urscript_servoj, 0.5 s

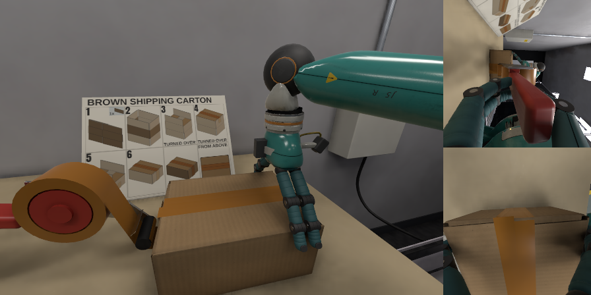R joints 66 34 -51 89 -116 101 50, 481 -104 83, 0 -2 -100, -99 -16 0, 126, tips 0 -99 128, 12 101 130, -12 102 129. L joints 49 82 -95 78 31 80 -148, 391 341 126, 33 -94 3, -1 2 100, 16, tips 0 18 146, 12 -15 146, -12 -15 144. Torso joints 483. Base. Head 0 20. Camera 202 0 300, 94 0 -34, 0 -100 0
servoj([1.1442, 0.5853, -0.8864, 1.5482, -2.0194, 1.7585, 0.8695]) # right
rq_move(0) # right
set_thumb([0.000, -0.099, 0.128]) # right
set_index([0.012, 0.101, 0.130]) # right
set_middle([-0.012, 0.102, 0.129]) # right
servoj([0.8492, 1.4232, -1.6550, 1.3631, 0.5370, 1.3898, -2.5793]) # left
rq_move(222) # left
set_thumb([0.000, 0.018, 0.146]) # left
set_index([0.012, -0.015, 0.146]) # left
set_middle([-0.012, -0.015, 0.144]) # left
set_torso([0.483])
set_base([0.000, 0.000, 0.0000])
set_head([-0.0013, 0.3500])

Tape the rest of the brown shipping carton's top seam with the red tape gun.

servoj([1.1434, 0.5810, -0.8917, 1.5497, -2.0248, 1.7545, 0.8712]) # right
set_thumb([0.000, -0.095, 0.131]) # right
set_index([0.012, 0.098, 0.132]) # right
set_middle([-0.012, 0.099, 0.132]) # right
servoj([1.0666, 1.8148, -1.5892, 1.6814, 0.2754, 1.1394, -2.2543]) # left
rq_move(253) # left
set_thumb([0.000, -0.009, 0.132]) # left
set_index([0.012, 0.003, 0.140]) # left
set_middle([-0.012, 0.001, 0.139]) # left
set_base([0.000, 0.000, 0.0004])
